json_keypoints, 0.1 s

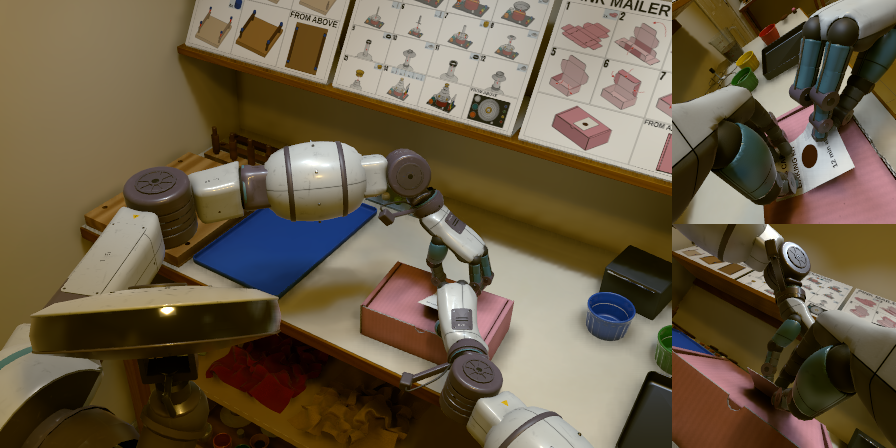R 776 -75 930, 69 36 -63, 55 29 78, 0, tips 21 44 154, 26 64 154, 9 55 82. L 846 -57 916, 0 -2 -100, -14 99 -2, 24, tips 22 -36 153, 30 -80 155, 6 -80 155. Base. Camera -223 -468 1852, 69 44 -57, 54 -84 0
{"right": {"points": [693.1, -118.5, 1004.9, 770.6, -78.2, 922.0, 781.6, -72.3, 937.6], "thumb": [21.1, 44.5, 153.7], "index": [25.7, 63.8, 154.2], "middle": [8.6, 55.1, 82.4]}, "left": {"points": [845.4, -54.7, 1035.7, 843.0, -35.3, 915.3, 849.0, -79.2, 916.2], "thumb": [21.7, -35.6, 153.3], "index": [29.5, -80.3, 154.5], "middle": [5.5, -80.5, 154.7]}, "base": [0.0, 0.0, 0.000]}

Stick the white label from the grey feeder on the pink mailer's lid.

{"right": {"points": [694.2, -119.0, 1004.2, 771.5, -78.7, 921.1, 782.8, -72.7, 937.0], "thumb": [21.1, 39.5, 153.7], "index": [24.7, 69.8, 154.2], "middle": [8.6, 55.1, 82.6]}, "left": {"points": [846.2, -53.8, 1026.4, 843.4, -34.8, 905.8, 849.6, -80.0, 907.1], "thumb": [21.3, -34.7, 153.2], "middle": [5.6, -80.8, 155.1]}, "base": [-0.1, 0.0, 0.000]}
